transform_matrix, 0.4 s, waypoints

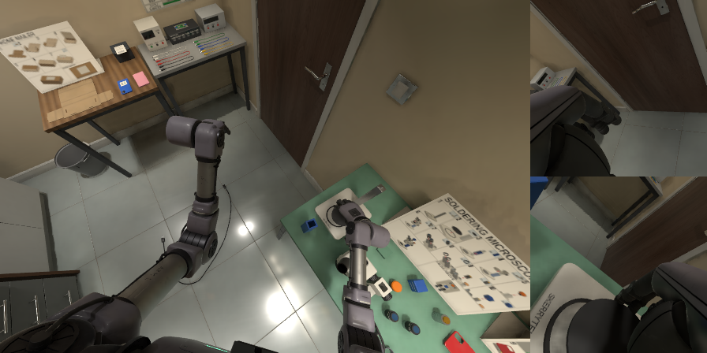R 482 -295 74, 13 -17 -98, 83 56 1, 89, tips 15 -3 125, 25 100 126, 5 100 125, -15 95 122, -38 95 107. L 566 262 352, 0 0 -100, -100 0 0, 96, tips 15 12 123, 26 -105 124, 5 -106 125, -16 -106 122, -40 -102 103. Base. Head 13 65. Camera 219 14 922, 40 9 -91, 23 -97 0
right matrix: -0.550 0.825 0.129 0.482 0.809 0.564 -0.166 -0.295 -0.210 0.013 -0.978 0.074; gripper: 0.089; thumb: 0.015 -0.003 0.125; index: 0.025 0.100 0.126; middle: 0.005 0.100 0.125; ring: -0.015 0.095 0.122; little: -0.038 0.095 0.107
left matrix: 0.000 -1.000 0.002 0.566 -1.000 0.000 0.001 0.262 -0.001 -0.002 -1.000 0.352; gripper: 0.096; thumb: 0.015 0.012 0.123; index: 0.026 -0.105 0.124; middle: 0.005 -0.106 0.125; ring: -0.016 -0.106 0.122; little: -0.040 -0.102 0.103
base: 0.000 0.000 0.000
head: 0.227 1.142

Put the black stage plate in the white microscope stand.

right matrix: -0.540 0.830 0.138 0.489 0.812 0.557 -0.174 -0.283 -0.221 0.018 -0.975 0.058; gripper: 0.074; thumb: 0.015 0.014 0.126; index: 0.025 0.093 0.128; middle: 0.005 0.091 0.126; ring: -0.016 0.096 0.122
left matrix: 0.000 -1.000 0.001 0.565 -1.000 0.000 0.000 0.262 0.000 -0.001 -1.000 0.351
